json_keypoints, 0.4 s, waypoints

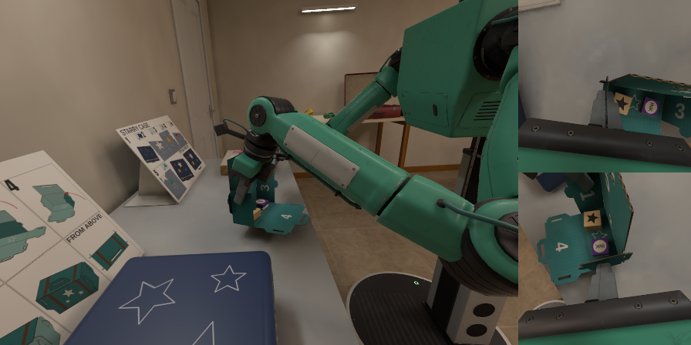R 587 103 105, 25 59 -77, 92 -40 0, 0. L 642 255 117, 40 -14 -91, -31 -95 0, 1. Base. Camera 531 742 357, 12 -93 -34, -99 -11 -6
{"right": {"points": [557.2, 32.7, 196.8, 578.1, 107.3, 104.6, 596.5, 99.4, 104.5]}, "left": {"points": [593.5, 271.6, 226.1, 638.4, 245.6, 117.4, 644.8, 265.2, 117.3]}, "base": [0.0, 0.0, 0.000]}

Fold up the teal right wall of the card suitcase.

{"right": {"points": [559.5, 39.8, 197.1, 580.7, 114.5, 105.0, 599.0, 106.5, 105.0]}, "left": {"points": [593.4, 271.6, 226.2, 638.3, 245.7, 117.5, 644.7, 265.0, 117.4]}, "base": [0.1, 0.0, 0.000]}
